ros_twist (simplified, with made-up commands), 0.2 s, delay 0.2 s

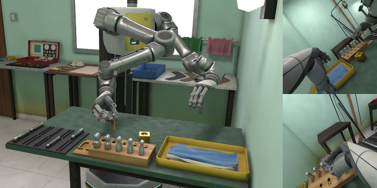R 556 -535 910, 88 0 -47, -6 -99 -12, 4, tips 17 41 133, 25 63 135, 6 61 135, -11 47 60. L 716 -213 928, 13 -48 -87, -24 84 -49, 93, tips 10 4 133, 25 -106 136, 6 -106 136, -11 -107 132. Base. Camera 1356 -1152 1303, -69 66 -28, 69 73 2

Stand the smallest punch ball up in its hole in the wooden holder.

right_twist: {linear: {x: 0.146, y: 0.070, z: -0.004}, angular: {x: -0.26, y: -0.41, z: 0.30}}
right_gripper: {position: 0.000}
right_thumb: {thumb_x: 0.000, thumb_y: -0.001, thumb_z: 0.005}
right_index: {index_x: 0.000, index_y: 0.000, index_z: 0.000}
right_middle: {middle_x: 0.000, middle_y: 0.000, middle_z: 0.000}
right_ring: {ring_x: 0.000, ring_y: 0.000, ring_z: 0.000}
left_twist: {linear: {x: 0.000, y: 0.000, z: 0.000}, angular: {x: 0.00, y: 0.00, z: 0.00}}
left_gripper: {position: 0.094}
left_thumb: {thumb_x: 0.000, thumb_y: 0.000, thumb_z: 0.000}
left_index: {index_x: 0.000, index_y: 0.000, index_z: 0.000}
left_middle: {middle_x: 0.000, middle_y: 0.000, middle_z: 0.000}
left_ring: {ring_x: 0.000, ring_y: 0.000, ring_z: 0.000}
cmd_vel: {linear: {x: 0.000, y: 0.000}, angular: {z: 0.00}}
